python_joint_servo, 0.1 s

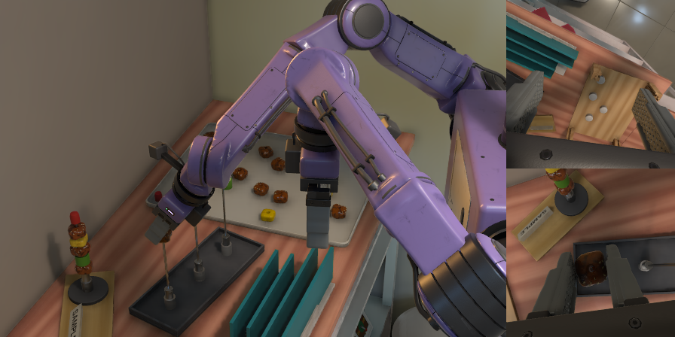R joints 132 -5 36 82 -53 -58 -74, 627 -52 193, 51 -20 -84, -37 -93 0, 34. L joints 152 49 70 116 94 124 -159, 341 165 403, 0 0 -100, 0 100 0, 94. Torso joints 819. Base. Camera 313 1070 1089, 11 -82 -56, -99 -11 -3
right.servo_j([2.298, -0.080, 0.621, 1.437, -0.926, -1.018, -1.286])
right.gripper.move(0.034)
left.servo_j([2.649, 0.861, 1.219, 2.026, 1.638, 2.158, -2.782])
left.gripper.move(0.094)
torso.move(0.819)
base.move(0.000, 0.000, 0.000)

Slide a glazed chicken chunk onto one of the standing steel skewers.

right.servo_j([2.206, -0.134, 0.556, 1.423, -1.010, -0.920, -1.228])
right.gripper.move(0.031)
left.servo_j([2.646, 0.858, 1.217, 2.020, 1.637, 2.157, -2.785])
